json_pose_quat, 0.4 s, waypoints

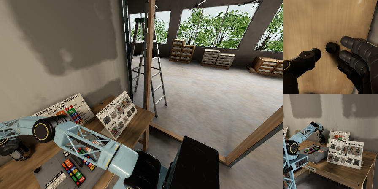R 929 335 53, 0 0 -100, 100 1 0, 36, tips 0 -31 176, 30 27 178, 0 28 178, -30 28 178. Base. Camera -12 129 836, 44 -70 -56, -84 -53 0
{"arm": {"position": [0.929, 0.335, 0.053], "rotation": [0.002, -0.704, -0.710, 0.002], "gripper": 0.036, "thumb": [0.000, -0.031, 0.176], "index": [0.030, 0.027, 0.178], "middle": [0.000, 0.028, 0.178], "ring": [-0.030, 0.028, 0.178]}, "base": [0.000, 0.000, 0.000]}

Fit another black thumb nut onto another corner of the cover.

{"arm": {"position": [0.929, 0.335, 0.020], "rotation": [0.001, -0.704, -0.710, 0.001], "thumb": [0.000, -0.030, 0.175], "index": [0.030, 0.028, 0.178], "middle": [0.000, 0.029, 0.178]}}
